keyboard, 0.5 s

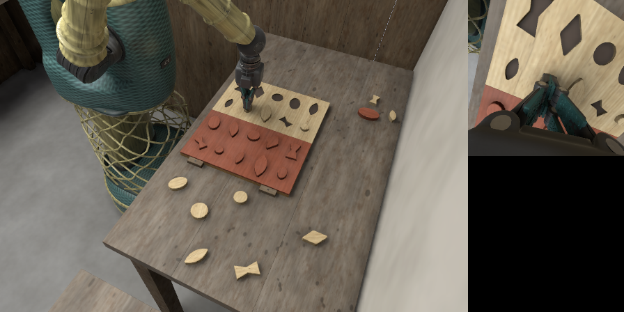R 49 799 877, 0 100 0, 96 0 -28, 0. Base. Camera 852, 0 78 62, 100 0 0

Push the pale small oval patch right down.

> f14
